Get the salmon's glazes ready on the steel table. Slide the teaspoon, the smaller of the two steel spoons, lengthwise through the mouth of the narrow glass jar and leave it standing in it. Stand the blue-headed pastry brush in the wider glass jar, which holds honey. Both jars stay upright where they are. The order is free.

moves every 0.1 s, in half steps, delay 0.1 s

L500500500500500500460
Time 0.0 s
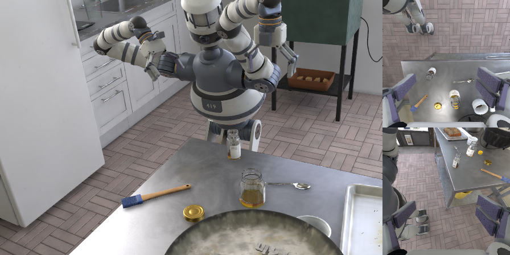C529 R468647619549568445432490427120e395636691 L550626552500600500586500449120e523602604

L500504492499502502460
L502510477497506505460
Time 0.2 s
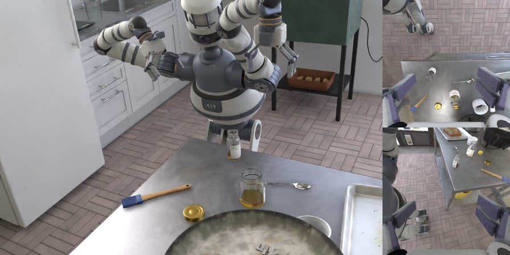C529 R468647619549568445432490427120e395636691 L550626552500600500586500449120e523602604

L493524456494512508460
L478538437488520511460
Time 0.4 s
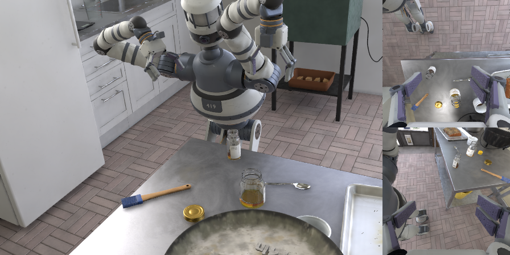C529 R468647619549568445432490427120e395636691 L550627549498600498585501447090e524602603

L452550425484528517464
L429558421480532519500e485516483
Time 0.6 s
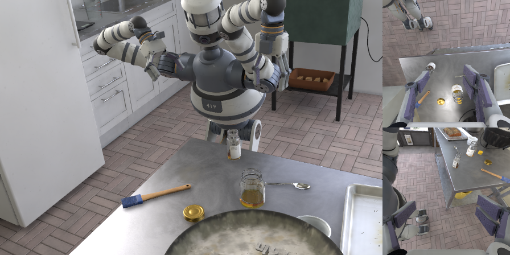C529 R468647619549568445432490427120e395636691 L547632543493600495581503441065e525603601

L410562422476534520500e474522486
L399564424474534521500
